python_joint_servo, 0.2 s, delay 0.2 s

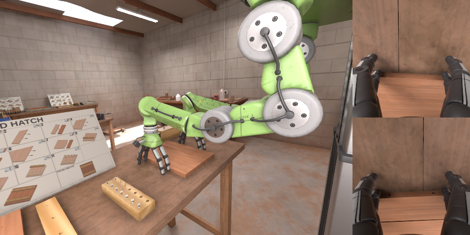R joints -19 -6 60 52 128 136 -29, 499 -54 15, -1 -1 -100, -100 4 0, 126, tips 18 -74 147, 18 74 147, -18 73 147, -18 -75 147. L joints 3 -18 79 41 133 128 -47, 500 226 18, 0 2 -100, 100 4 0, 126, tips 18 75 146, 18 -74 147, -18 -71 148, -18 75 146. Torso joints 685. Base. Camera -12 627 364, 65 -73 -21, -75 -66 -6
right.servo_j([-0.337, -0.101, 1.053, 0.904, 2.242, 2.371, -0.512])
right.gripper.move(0.126)
right.move_thumb(0.018, -0.074, 0.147)
right.move_index(0.018, 0.074, 0.147)
right.move_middle(-0.018, 0.073, 0.147)
right.move_ring(-0.018, -0.075, 0.147)
left.servo_j([0.053, -0.308, 1.374, 0.719, 2.321, 2.231, -0.813])
left.gripper.move(0.126)
left.move_thumb(0.018, 0.075, 0.146)
left.move_index(0.018, -0.074, 0.147)
left.move_middle(-0.018, -0.071, 0.148)
left.move_ring(-0.018, 0.075, 0.146)
torso.move(0.685)
base.move(0.000, 0.000, 0.000)

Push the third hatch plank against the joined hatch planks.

right.servo_j([-0.356, -0.075, 1.051, 0.872, 2.274, 2.340, -0.646])
right.move_middle(-0.018, 0.074, 0.147)
right.move_ring(-0.018, -0.074, 0.146)
left.servo_j([0.035, -0.287, 1.371, 0.687, 2.354, 2.213, -0.961])
left.move_thumb(0.018, 0.074, 0.146)
left.move_middle(-0.018, -0.075, 0.146)
left.move_ring(-0.018, 0.074, 0.146)
